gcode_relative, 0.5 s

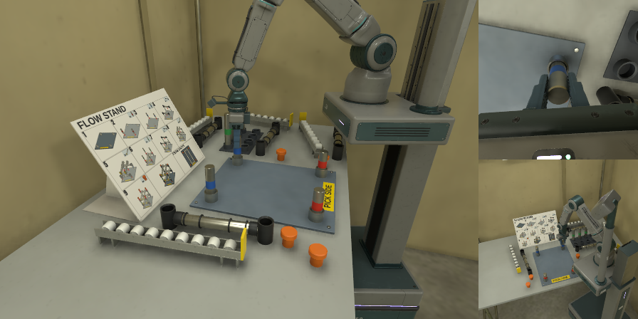R 515 82 840, 1 0 -100, -3 -100 0, 27. Base. Camera 487 1030 1227, 2 -90 -43, -100 -2 0

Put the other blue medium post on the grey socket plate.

G91 G1 X0.0 Y0.0 Z0.0 A0.0 B0.0 C0.0 S52.9
